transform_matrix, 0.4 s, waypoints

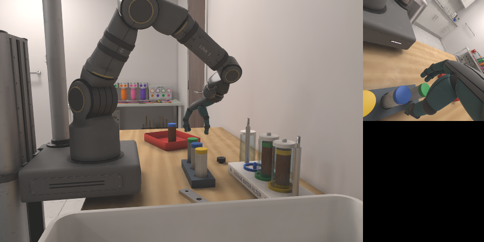R 364 88 150, 1 1 -100, -63 77 0, 61, tips 13 2 104, 20 76 105, 6 76 105. Base. Camera 144 -812 328, 18 97 -16, 98 -19 0
matrix: -0.774 -0.633 0.005 0.364 -0.633 0.774 0.009 0.088 -0.010 0.004 -1.000 0.150; gripper: 0.061; thumb: 0.013 0.002 0.104; index: 0.020 0.076 0.105; middle: 0.006 0.076 0.105
base: 0.000 0.000 0.000

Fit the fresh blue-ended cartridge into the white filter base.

matrix: -0.768 -0.641 0.004 0.366 -0.641 0.768 0.000 0.077 -0.003 -0.002 -1.000 0.150; gripper: 0.062; index: 0.020 0.077 0.105; middle: 0.005 0.077 0.105
